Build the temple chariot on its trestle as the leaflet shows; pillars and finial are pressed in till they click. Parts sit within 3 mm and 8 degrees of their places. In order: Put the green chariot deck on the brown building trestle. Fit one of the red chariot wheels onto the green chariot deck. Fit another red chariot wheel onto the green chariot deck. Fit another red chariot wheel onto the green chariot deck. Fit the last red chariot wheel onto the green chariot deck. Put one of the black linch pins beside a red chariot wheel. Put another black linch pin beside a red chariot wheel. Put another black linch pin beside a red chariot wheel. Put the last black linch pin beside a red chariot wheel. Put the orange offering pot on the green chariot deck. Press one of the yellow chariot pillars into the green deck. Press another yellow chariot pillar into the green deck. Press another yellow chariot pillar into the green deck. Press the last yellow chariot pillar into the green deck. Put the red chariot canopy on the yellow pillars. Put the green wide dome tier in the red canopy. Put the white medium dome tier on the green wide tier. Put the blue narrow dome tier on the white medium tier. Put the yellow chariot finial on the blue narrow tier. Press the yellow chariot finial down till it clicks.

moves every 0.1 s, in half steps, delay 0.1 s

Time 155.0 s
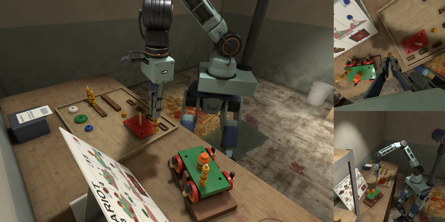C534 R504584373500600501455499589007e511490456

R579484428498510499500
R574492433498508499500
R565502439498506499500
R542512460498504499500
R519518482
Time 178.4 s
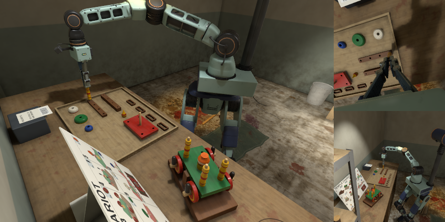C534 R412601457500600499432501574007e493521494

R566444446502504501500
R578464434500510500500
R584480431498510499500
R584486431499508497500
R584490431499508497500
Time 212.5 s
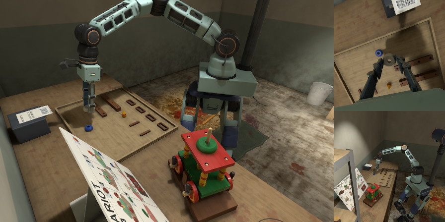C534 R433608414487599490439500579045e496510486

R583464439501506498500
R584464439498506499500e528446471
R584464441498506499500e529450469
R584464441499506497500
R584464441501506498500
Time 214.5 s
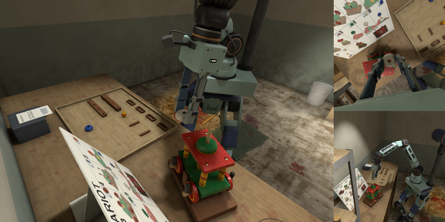C534 R523569355485599493461500592045e527480446

R567482454500506500500
R544500470
R517514486
R503512497
R500504500498500499500
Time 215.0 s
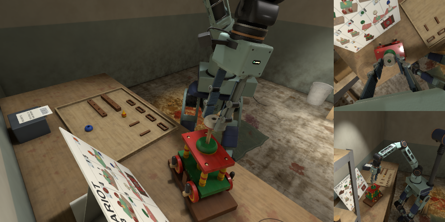C534 R537566345485599495464500593045e531482435

hold
R500500500
hold
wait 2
R496504498500502500500
R495510498
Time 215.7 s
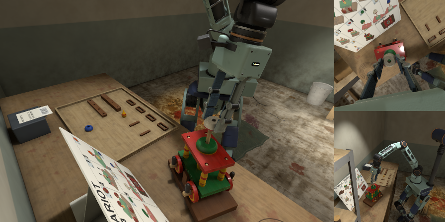C534 R538567345485599494464500593045e531482435

R495516498
R498520499
R500532500
R500544500
R498546499
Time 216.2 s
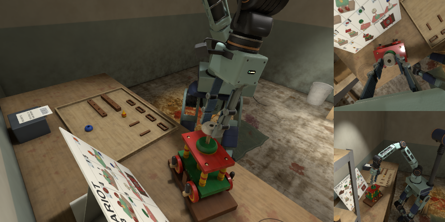C534 R537573345485599494465500594045e529484433

R500536500
R500524500
R500514500
R500506500
hold
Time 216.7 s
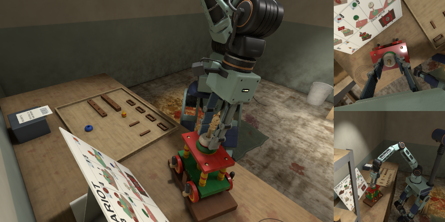C534 R537581345485599494465500594045e528486432

hold
hold
R500500500500500500511
hold
hold
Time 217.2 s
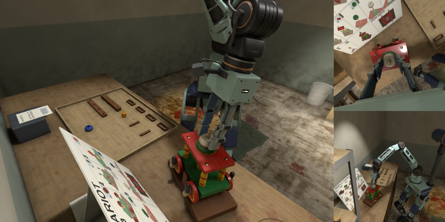C534 R537581345485599494465500594047e528486432

hold
R500498500
R500484500
R499462502
R484440510
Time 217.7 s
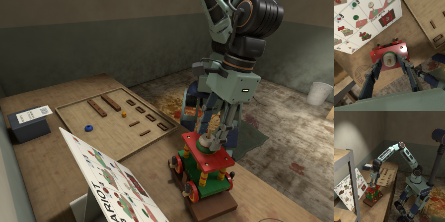C534 R537580345485599494465500594056e528485432

R464426521
R437446537503496499500
R417480548503490497494
R405508554504488495500
R405520554504488495500
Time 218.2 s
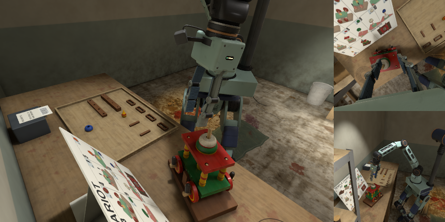C534 R522567353487599494461500592051e524482446

R405526554503490497500
R408526553502490496500
R408526553502490496500
R405526554503490497500
R406526552503492499500
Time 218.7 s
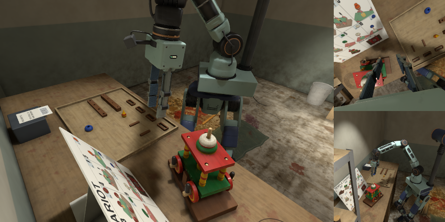C534 R496573367492600495452500587050e514487457

R406526552503492499500
R407526555503490497500
R408526553503490497500
R407526555503492499500
R407524555501492498500
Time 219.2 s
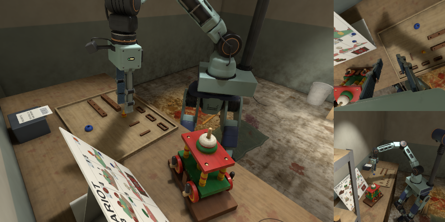C534 R471580381495600497444499583050e504496465

R407524555501490498500
R408526553503490497500
R408530553503490497500
R411534552503488497500
R415546552503490499500
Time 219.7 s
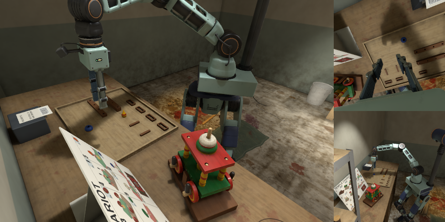C534 R445588394499600499436500577050e495509468

R423560544503492499500
R441578533
R457594522
R478596510499500502500
R492590503
